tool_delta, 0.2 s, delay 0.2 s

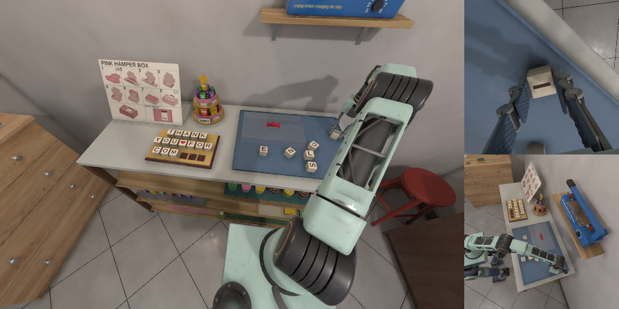R 537 568 558, 0 100 0, 74 0 -67, 34. Base. Camera 1431, 0 81 59, 100 0 0

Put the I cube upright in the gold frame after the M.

R500500495500500500494 B500500500
